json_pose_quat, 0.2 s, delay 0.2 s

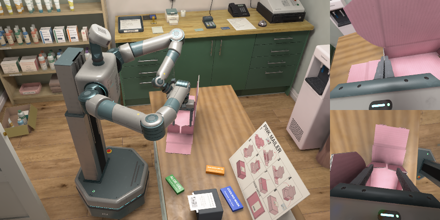R 553 -126 86, 2 0 -100, -100 0 -2, 87. L 584 106 53, 80 -1 -60, -1 -100 0, 2. Base. Camera 622 -1347 1192, -11 77 -63, 99 13 -1
{"right": {"position": [0.553, -0.126, 0.086], "rotation": [0.007, -0.706, 0.708, -0.005], "gripper": 0.087}, "left": {"position": [0.584, 0.106, 0.053], "rotation": [0.002, 0.894, -0.003, 0.448], "gripper": 0.002}, "base": [0.000, 0.000, 0.000]}

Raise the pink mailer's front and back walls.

{"right": {"position": [0.553, -0.125, 0.075], "rotation": [0.000, -0.706, 0.708, 0.002], "gripper": 0.072}, "left": {"position": [0.578, 0.107, 0.044], "rotation": [-0.002, 0.914, -0.006, 0.405], "gripper": 0.030}}
